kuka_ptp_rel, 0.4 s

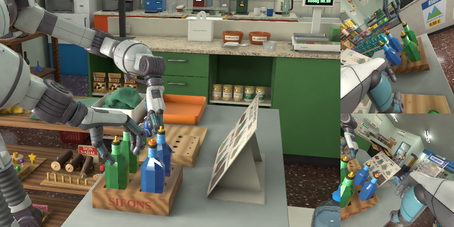R joints 41 105 -64 129 2 -9 83, 481 -446 256, 30 11 -95, 89 32 32, 49, tips 22 23 153, 30 93 154, 6 93 154. L joints 69 43 -77 107 76 -57 -18, 578 36 137, -2 8 -100, -22 97 8, 19, tips 24 -30 134, 25 -86 135, 9 -54 93. Torso joints 554. Camera 538 -1571 743, 6 95 -32, 100 -6 1

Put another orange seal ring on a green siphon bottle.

R: GRIP(49.7)
L: PTP_REL {A1 -4.30, A2 2.73, A3 0.37, A4 -6.21, A5 3.53, A6 4.34, A7 -11.02}
